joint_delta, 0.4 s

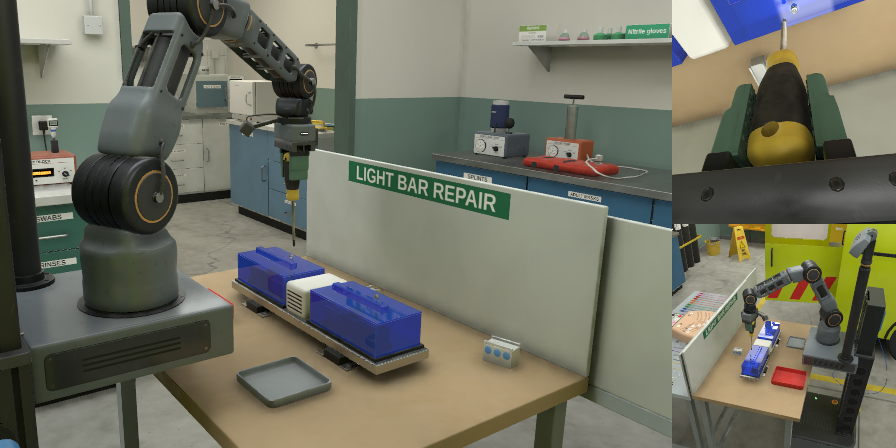R joints -26 22 95 0 63 -146, 481 209 294, 0 1 -100, 14 99 1, 33. Torso joints 581. Base. Camera -241 -951 513, 57 79 -23, 81 -58 2

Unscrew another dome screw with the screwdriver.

R542463544502496951484 B500500500
